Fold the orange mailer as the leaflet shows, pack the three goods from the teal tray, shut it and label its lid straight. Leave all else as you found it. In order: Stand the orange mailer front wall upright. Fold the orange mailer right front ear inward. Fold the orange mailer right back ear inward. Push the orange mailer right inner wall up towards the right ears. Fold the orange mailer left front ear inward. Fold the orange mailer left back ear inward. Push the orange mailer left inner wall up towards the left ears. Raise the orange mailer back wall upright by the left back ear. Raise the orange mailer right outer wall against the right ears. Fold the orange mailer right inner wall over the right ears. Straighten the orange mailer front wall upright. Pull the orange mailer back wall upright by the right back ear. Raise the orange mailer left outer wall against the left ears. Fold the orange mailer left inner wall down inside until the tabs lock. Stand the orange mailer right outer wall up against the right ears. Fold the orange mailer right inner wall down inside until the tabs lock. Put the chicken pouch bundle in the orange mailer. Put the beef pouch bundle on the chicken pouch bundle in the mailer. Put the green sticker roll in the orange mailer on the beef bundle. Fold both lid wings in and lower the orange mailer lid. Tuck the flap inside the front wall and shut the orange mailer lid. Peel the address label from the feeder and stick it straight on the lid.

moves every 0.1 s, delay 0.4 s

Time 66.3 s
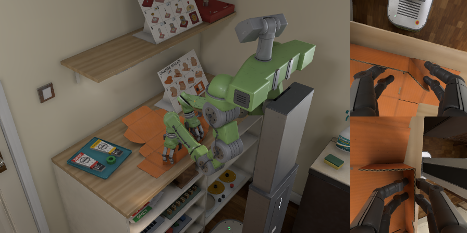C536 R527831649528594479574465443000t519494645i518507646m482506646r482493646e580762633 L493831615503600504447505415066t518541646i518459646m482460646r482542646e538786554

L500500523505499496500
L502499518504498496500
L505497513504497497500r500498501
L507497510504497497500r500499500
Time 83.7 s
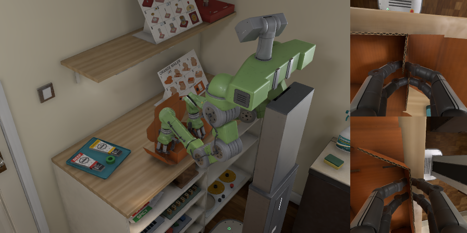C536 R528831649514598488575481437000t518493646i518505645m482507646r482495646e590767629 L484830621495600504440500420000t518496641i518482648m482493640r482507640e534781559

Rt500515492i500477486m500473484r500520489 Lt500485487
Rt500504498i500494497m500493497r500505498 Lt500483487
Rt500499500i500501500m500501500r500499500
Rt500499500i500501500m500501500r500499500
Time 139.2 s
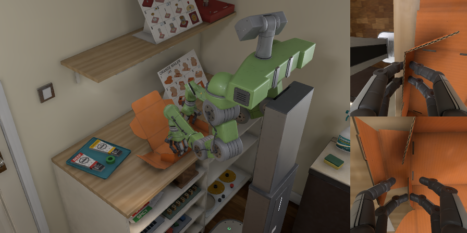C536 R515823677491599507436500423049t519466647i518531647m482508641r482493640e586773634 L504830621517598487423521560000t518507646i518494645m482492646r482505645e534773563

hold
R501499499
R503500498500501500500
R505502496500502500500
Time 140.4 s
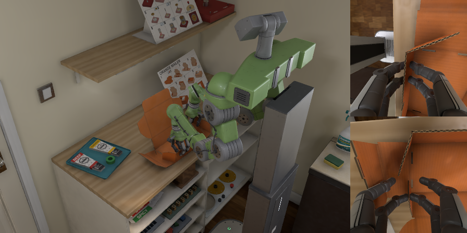C536 R521827674494600505434500425049t519466647i518531647m482508641r482493640e590774632 L506830621514598488422519560000t518507646i518494645m482492646r482505645e535774562

R502506494
R501505496
hold
hold
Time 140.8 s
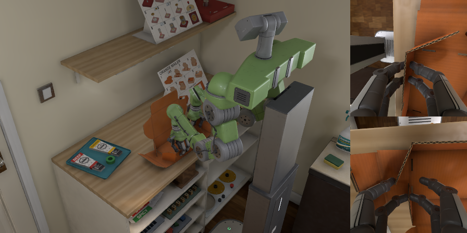C536 R523829672496600504434500425049t519466647i518531647m482508641r482493640e592775631 L506830621514598488422519560000t518507646i518494645m482492646r482505645e535774562

hold
R501502499 L498503502497499495500
R501503499 L496503504494499491500
R501503499 L496503503494499493500
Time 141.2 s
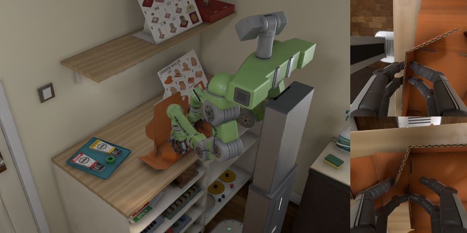C536 R523831671496600504434500425049t519466647i518531647m482507641r482493640e592776631 L506830621514598488422519560000t518507646i518494645m482492646r482505645e535774562

hold
L500502500
Lm500538472
Rt499510500i500491500m500491498r500509498
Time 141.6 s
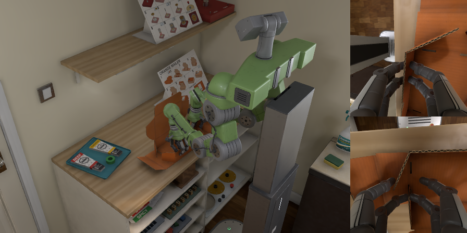C536 R523831670496600504434500425049t519466647i518531647m482507641r482493640e593776630 L505830622522596483424528559000t518507646i518494645m482492646r482505645e531771568

Rt499514501i500488499m500488494r500512494
Rt500520497i500488499
Rt500522495i500488498
Rt500522492i500489498
Rt500520492i500489497
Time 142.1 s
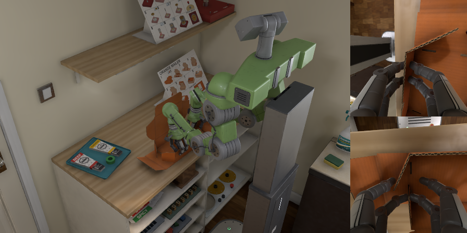C536 R524831670496600504434500425041t518470647i518527647m482507641r482493640e593776630 L505830622522596482424529559000t518507646i518494645m482492646r482505645e531771568

Rt500518493i500489497
Rt501515495i500489497
hold
Rt500508495
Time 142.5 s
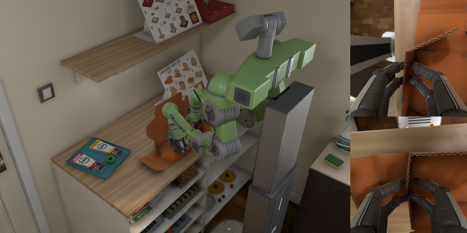C536 R524831670496600504434500425001t518496642i518513645m482507641r482494640e593776630 L505830622522596482424529559000t518507646i518494645m482492646r482505645e531771568

Rt500510493i500486495
Rt499512491
Rt499515489
Rt500517487 Lt500483491i500527483m500531480r500478487
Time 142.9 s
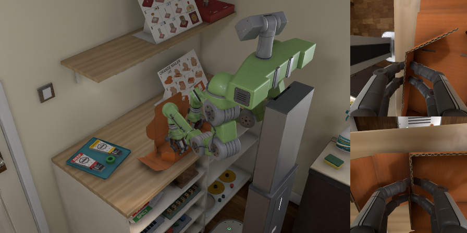C536 R524831670496600504434500425000t519501642i518515647m482507641r482494640e593776630 L505830622522596482424529559000t518507646i518494645m482492646r482505645e531771568

Rt500519486 Lt500494498i500510496m500512495r500492497
Lt500501500i500499500m500500501r500501500
Lt500501500m500499500r500501500
Lt500502500i500499500m500499500r500502500
Lt500502500i500499500m500499499r500502500
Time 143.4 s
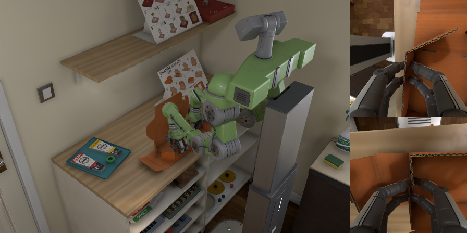C536 R524831670496600504434500425000t518502641i518516647m482507641r482494640e593776630 L505830622522596482424529559000t518507646i518494645m482492646r482505645e531771568

Lt500506500i500495500m500496499r500508500
Lt500513500i500487500m500488499r500514500
Lt500517501i500483501m500484500r500518501
Lt500518501i500481501m500482501r500519501
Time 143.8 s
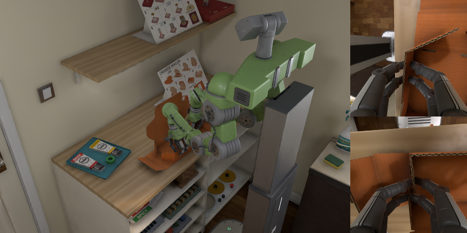C536 R524831670496600503434500425000t518504640i518517647m482507641r482494640e593776630 L505831623523596482424529558002t518509646i518491646m482489647r482507646e531771568

Lt500517500i500481500m500482500r500519500
Lt500513500i500485500m500485500r500516500
Li500490500
hold
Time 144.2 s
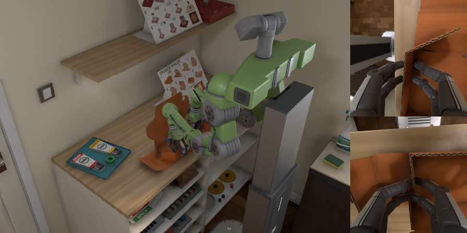C536 R524831670496600503434500425000t518504640i518517647m482507641r482494640e593776630 L505831622523596482424529558030t518524647i518478646m482477646r482522646e531771568

hold
hold
hold
hold
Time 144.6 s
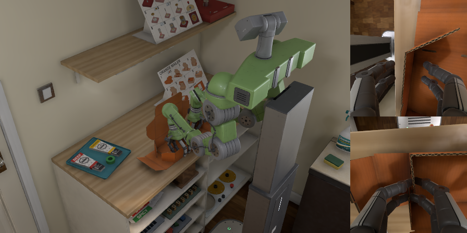C536 R524831670496600503434500425000t518504640i518517647m482507641r482494640e593776630 L505831622523596482424529558063t518540647i518461647m482460647r482539646e531771568

hold
L501499499
hold
L500499500
L500495500501499500500
R500504499 L500478499504498504500
R500506499 L499462497506495508500
R500508499 L493462492503486506500
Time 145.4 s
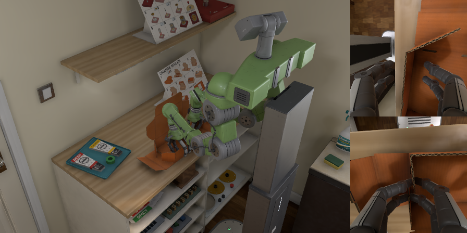C536 R524831670496600503434500425000t518504640i518517647m482507641r482494640e593776630 L505831622523596482424529558064t518540647i518460647m482459647r482540646e531771568

R500509499 L484473487499476500500
R500511499 L476481484497472497500
R500512499 L472483484497471497500
R500512499t501502499 L475481487498471499500
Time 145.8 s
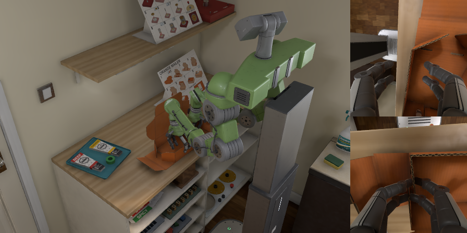C536 R524831670495600504434500425000t518504640i518517647m482507640r482494639e593776630 L503819621517598490417520552064t518540647i518460647m482459647r482540646e533768563

Rt502501500 L481478492499471501500
Rt502501501 L485475495500472503500
Rt502504500 L485476497500472504500
Rt501507497 L483482496500472504500
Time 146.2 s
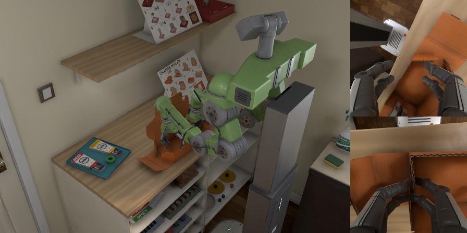C536 R523832670495600504434499425000t518504640i518517647m482507640r482494638e593776630 L494810615523597496404523513064t518540647i518460647m482459647r482540646e530764562

Rt500511495e500503500 L479490494500472503500e498498496
L470496490500471501500e493499497
L461500486500471500500e487499500
L452501481499471500500e482499501
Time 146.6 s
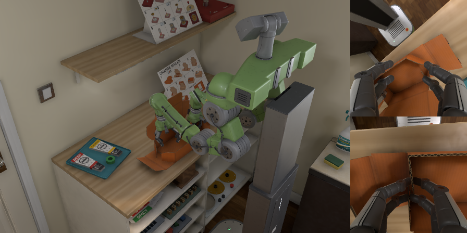C536 R523832670495600504434499425000t520501643i518515646m482507639r482493639e593776630 L487801613518598505406519473064t518540647i518460647m482459647r482540646e530761560

L449501479499473501500e480496500
L466501486500483501500e487496500
L487501496
hold
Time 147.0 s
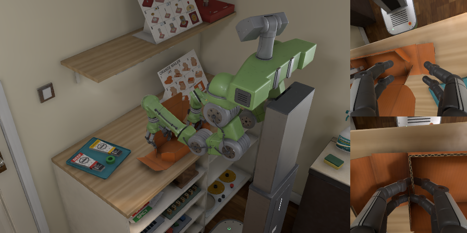C536 R523832670495600504434499425000t519502643i518515646m482507639r482493639e593777630 L472800606514598511425518437064t518540647i518460647m482459647r482540646e525760559

hold
hold
hold
L499501502
